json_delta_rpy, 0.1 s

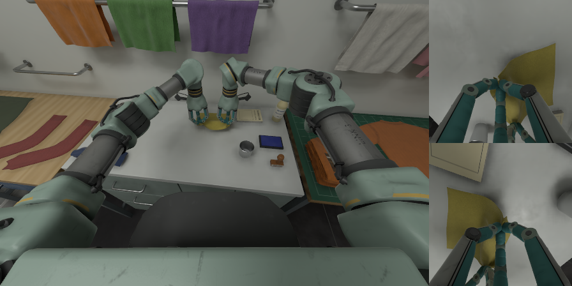R 623 -63 486, 0 0 -100, -97 24 0, 0, tips 0 -6 147, 6 7 147, -7 4 144. L 624 74 486, 0 -2 -100, 98 22 -1, 0, tips 0 5 146, 8 -7 146, -7 -4 143. Base. Head 0 52. Camera 104 0 973, 62 0 -79, 0 -100 0

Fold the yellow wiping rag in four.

{"right": {"position": {"x": -7.0, "y": 4.0, "z": 8.8}, "grip": 0.06}, "left": {"position": {"x": -6.6, "y": 4.0, "z": 9.1}, "rotation": {"roll": 0.0, "pitch": -0.1, "yaw": -0.2}, "grip": 0.04}}
